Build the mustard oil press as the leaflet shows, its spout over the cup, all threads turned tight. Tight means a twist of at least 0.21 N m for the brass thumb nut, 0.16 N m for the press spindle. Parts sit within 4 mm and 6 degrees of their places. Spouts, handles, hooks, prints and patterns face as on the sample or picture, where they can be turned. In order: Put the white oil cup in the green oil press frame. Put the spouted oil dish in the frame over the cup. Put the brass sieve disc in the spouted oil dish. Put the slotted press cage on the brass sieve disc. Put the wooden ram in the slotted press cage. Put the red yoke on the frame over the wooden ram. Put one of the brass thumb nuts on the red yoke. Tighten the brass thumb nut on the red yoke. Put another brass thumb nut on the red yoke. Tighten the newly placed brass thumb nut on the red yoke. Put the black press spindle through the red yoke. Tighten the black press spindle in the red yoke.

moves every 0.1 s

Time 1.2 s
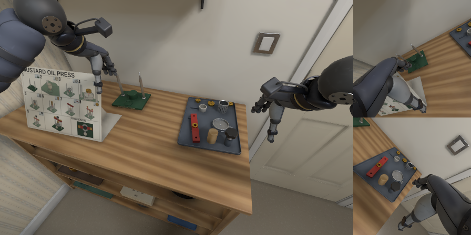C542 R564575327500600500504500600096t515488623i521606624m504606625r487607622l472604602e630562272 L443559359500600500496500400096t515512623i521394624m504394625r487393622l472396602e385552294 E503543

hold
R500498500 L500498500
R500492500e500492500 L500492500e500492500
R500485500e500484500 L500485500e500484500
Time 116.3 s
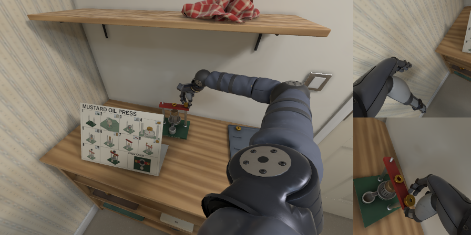C541 R514618417501600500448501586037t515521624i524572625m506573625r490540566l479539559e583558342 L365560269500600500574500432096t515512623i521394624m504394625r487393622l472396602e377553183 E453541

R500500501500464501500
R500500501500464501500
R500500500500463500500
R500500500500460500500e481507513
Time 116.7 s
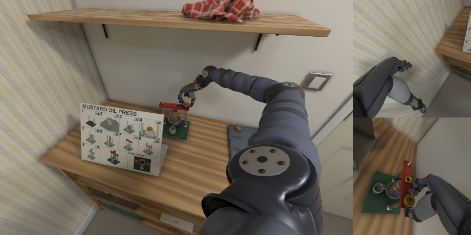C541 R514618418501600500416500554037t515521624i524572625m506573625r490540566l479539559e581560343 L365560269500600500574500432096t515512623i521394624m504394625r487393622l472396602e377553183 E453541

R500500500500457500500
R499498500500454500500
R499501499500453500500
R499500499500465500500
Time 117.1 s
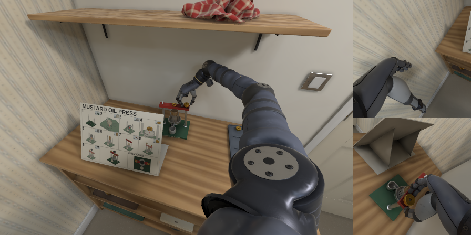C541 R514618418500600500401500485037t515521624i524572625m506573625r490540566l479539559e566565350 L365560269500600500574500432096t515512623i521394624m504394625r487393622l472396602e377553183 E453541

R499500499500484500500
hold
hold
hold
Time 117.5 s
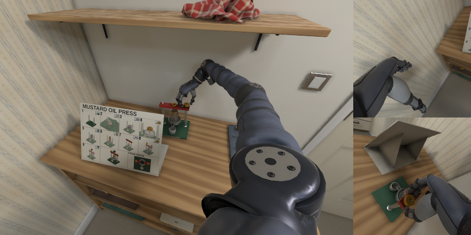C541 R514618417500600500402500478037t515521624i524572625m506573625r490540566l479539559e561565352 L365560269500600500574500432096t515512623i521394624m504394625r487393622l472396602e377553183 E453541

hold
Rt500504500i500496500m501495500
Rm501491500
Rm500496500
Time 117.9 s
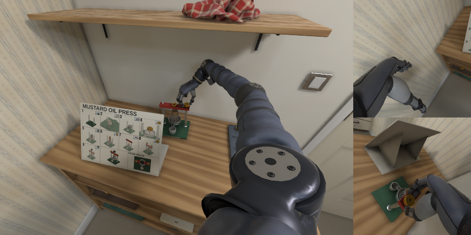C541 R514618417500600500402500478029t515524624i524569625m507567625r490540566l479539559e561565352 L365560269500600500574500432096t515512623i521394624m504394625r487393622l472396602e377553183 E453541

R500499500500501500500t500503500i500496500m500496500
R500499500499503500500
R500500500500506500500t500499500i500499500m500500501
R500500500500512500500t501508498i499498499m500497498r500500499l500500499
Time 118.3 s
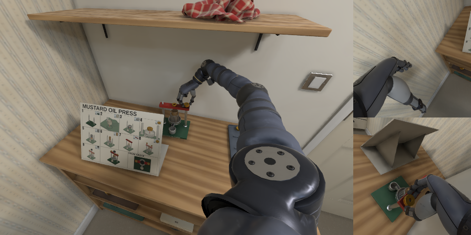C541 R514618417500600500401500484028t515524624i524567625m506566625r490540566l479539559e562565352 L365560269500600500574500432096t515512623i521394624m504394625r487393622l472396602e377553183 E453541

R501500500500521500500t502518495i498493498m499493497r500500497l500500497
R501499500500533500500t503525492i498490497m499490495
R500499499501542500500t503520495i499491498m499492497r500500497l501500497
R500499499501544500500t502515496i499492498m500493498r500500497
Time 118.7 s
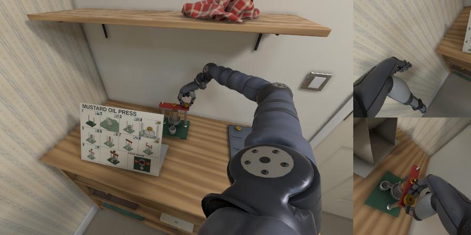C541 R514618417501600500406501534024t514527624i524567625m506565624r490540563l479539556e576562346 L365560269500600500574500432096t515512623i521394624m504394625r487393622l472396602e377553183 E453541

R500499499500541500500t502516496i499491498r500500497l501501498
R499500500500538501500t503518495i499489497m500491497r500500497l500501498
R499500500500537501500t503522493i499488497m500489496r500500497l500500498
R499500499500537500500t503520494i499491497m500491496l500500498
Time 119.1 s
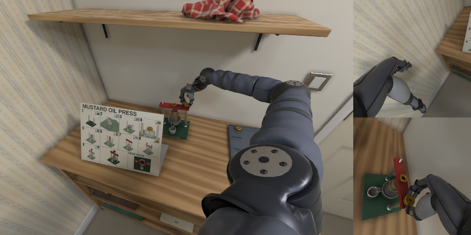C541 R514618417500600500438500578023t513527624i524566625m506565625r490540559l479540553e583558342 L365560269500600500574500432096t515512623i521394624m504394625r487393622l472396602e377553183 E453541

R499500500500537500500t504522493i498490497m500490496r500501498l500501498
R498500500500540500500t505523493i498489497
R498499500500545500500r500501499
R498500500500549500500r500501499l500501499e478508514
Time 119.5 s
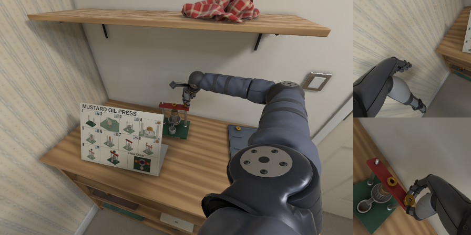C541 R514618417500600500493500600023t513527624i524566625m507565625r490541557l479541552e581560343 L365559269500600500574500432096t515512623i521394624m504394625r487393622l472396602e377553183 E453541

R498500501500553500500
R498499501500556499500
R498500501500558499500t506524492m499490496r499501499
R498500501500559499500
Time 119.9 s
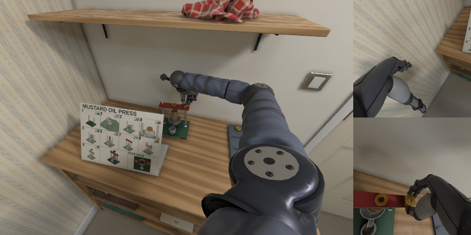C540 R514618417499600500559500581023t513527624i524565625m506565625r490542557l478542551e566565351 L365559269500600500574500432096t515512623i521394624m504394625r487393622l472396602e377553184 E453541

R499500501499558499500
R499500501499553499500
R499500501499533499500
hold
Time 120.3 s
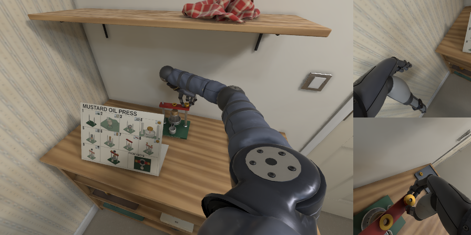C541 R514618417500600500597499523023t512527624i524566625m506565625r490542556l478542551e547569355 L365560269500600500574500432096t515512623i521394624m504394625r487393622l472396602e377553183 E453541

Rt508523493r500501500
hold
R500501501500500500500
hold
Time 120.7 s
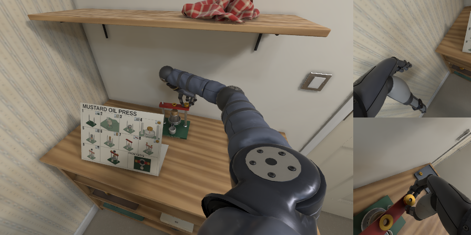C540 R514618417500600501597499523023t514527624i524566625m506565625r490543556l478542551e547570355 L365560269500600500574500432096t515512623i521394624m504394625r487393622l472396602e377553184 E453541

hold
hold
R500500502t506518494i498491497m500492497
R499500502499498500500t502507498i499497499m500497499
R499500502499494500500t500499500i500501500m500501500
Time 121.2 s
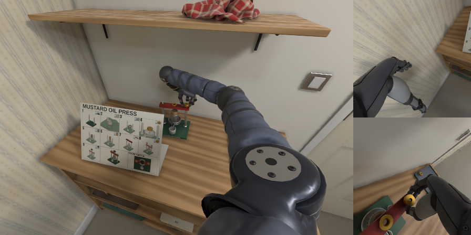C540 R514618417501600501597499524024t513526624i523566625m506565625r490543556l478542551e547570355 L365560269500600500574500432096t515512623i521394624m504394625r487393622l472396602e377553184 E453541

R499500501499488500500t500498500i501502500m500502500
R500500501499473500500t500497500i501503500m500503500
R500500500499457500500t501497500i500504500m500504500
R501500499499450500500t501496500i500504500m500505500r500499504l500499501
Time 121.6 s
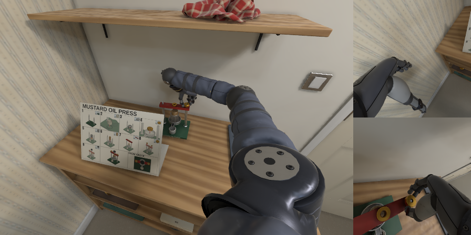C541 R514618418500600501581499559031t513523624i524570625m506569625r490543556l478542551e558568353 L365560269500600500574500432096t515512623i521394624m504394625r487393622l472396602e378553183 E453541

R501499499499449500500l501498505
R500499499499448500500t501499500r500497504l500498504
R500500499499448501500i500501500r500499505l501498504
R500501500499448501500r500499505l501498503
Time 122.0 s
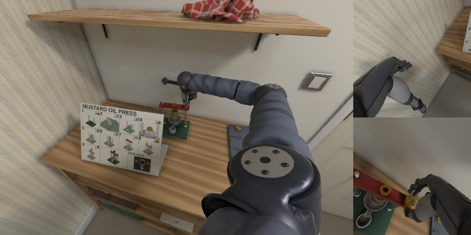C541 R514618417501600500519500598037t514521624i524572625m506573625r490540562l478539555e575563346 L365560269500600500574500432096t515512623i521394624m504394625r487393622l472396602e377553183 E453541

R501500500500449501500m501500500r500500504
R501499501500454501500l500500502
R501498501500460501500r500500501
R500499501500463501500
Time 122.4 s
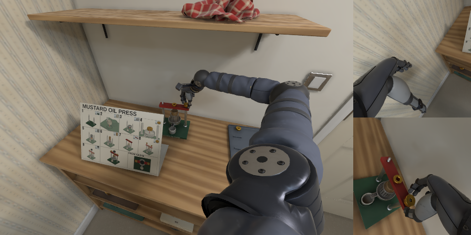C541 R514618417501600500453501588037t514521624i524573625m507573625r490540566l479538558e583558342 L365559269500600500574500432096t515512623i521394624m504394625r487393622l472396602e377553183 E453541

R500500501500464501500l500501501
R500500501500463500500
R500500500500462500500
R500500500500459500500e480507513
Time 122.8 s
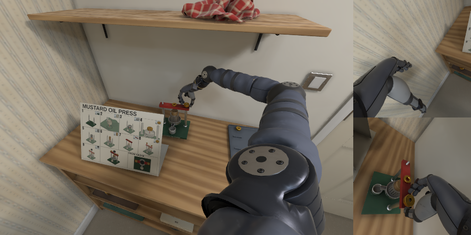C541 R514618417501600500415501552037t515521624i524573625m507573625r490540566l478539559e581560343 L365560269500600500574500432096t515512623i521394624m504394625r487393622l472396602e377553183 E453541

R500500500500457500500
R499498500500454501500
R499501499500454500500
R499500499500468500500
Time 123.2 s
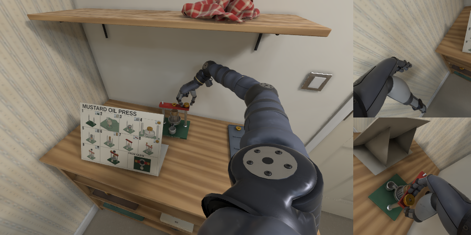C541 R514618418500600500400500490037t515521624i524573625m507573625r490540566l478539559e565565351 L365559269500600500574500432096t515512623i521394624m504394625r487393622l472396602e377553183 E453541

R499500499
hold
R501499499500500500500
R501500500
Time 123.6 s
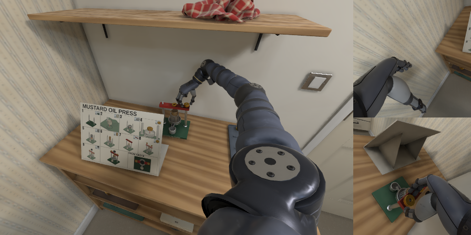C541 R514618417500600500402500479037t515521624i524573625m507573625r490540566l478539559e560566353 L365559269500600500574500432096t515512623i521394624m504394625r487393622l472396602e377553183 E453541

hold
hold
Rt500502500i500498500m500497500
R500499499t500504500i500496500m500495500
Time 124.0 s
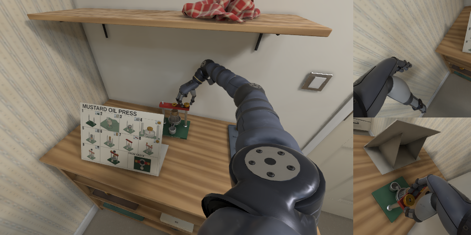C541 R514618417500600500402500478036t515521624i524572625m507572625r490540566l478539559e560566352 L365560269500600500574500432096t515512623i521394624m504394625r487393622l472396602e377553183 E453541

R500499499500501500500i500496500
R500500500500502500500t500503500i500496500m500495500
R500500500500503500500t501498500i500496500m500496500
R499500500500505500500i500496500
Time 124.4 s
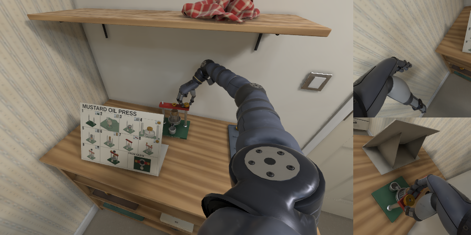C541 R514618417500600500402500481028t515524624i524567625m507566625r490540566l478539559e561566352 L365560269500600500574500432096t515512623i521394624m504394625r487393622l472396602e377553183 E453541

R500500499500512500500t501506499i499499499m499498499r500500499
R501500500501521500500t501512498i499497499m499496498r500500497l501500497
R501500500501533500500
R500499500500542500500t502512498i499495499m500496498r500500497
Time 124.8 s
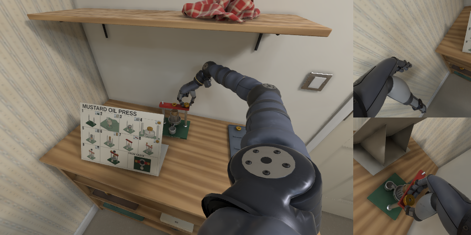C541 R514619418501600500401501511025t514525624i524566625m506565624r490540563l479539557e572564348 L365560269500600500574500432096t515512623i521394624m504394625r487393622l472396602e377553183 E453541

R500499499500544500500t502514497i499493498m500495498r500500497l501501498
R499500499500541500500t502516496i499492498m500493498l501501498
R499500500500538500500t503518495i499490497m500491497r500500497l500500498
R499500500500537501500t504520494i499489497m500490496l500500498
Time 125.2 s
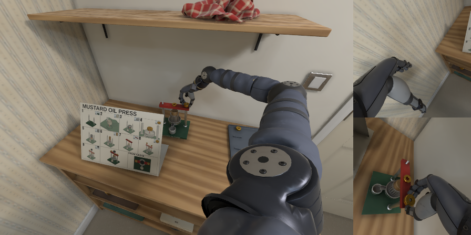C541 R514619417501600500424501565024t513526624i524566625m506565624r490540560l479540555e582559342 L365560269500600500574500432096t515512623i521394624m504394625r487393622l472396602e377553183 E453541

R499500500500537501500t504522493r500501497l500500498
R499500500500537500500t505524493i498488497m500488496l500501498
R498500500500540500500r500501498l500501498
R498500500500545500500
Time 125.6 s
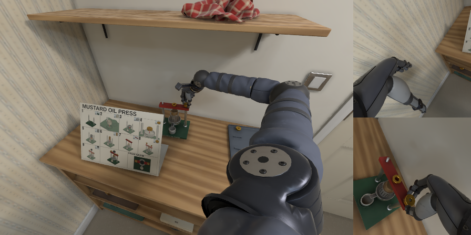C541 R514619417500600500462501592023t513527624i524565625m506564625r490541558l479540552e582559342 L365559269500600500574500432096t515512623i521394624m504394625r487393622l472396602e377553183 E453541

R498500500500549500500
R498500500500553499500t505522493m499489495r499501499l500501499e467513518
R498500500500557499500t505521494i498490497m499490496
R498500501500558499500t505519494m499491496r500502499
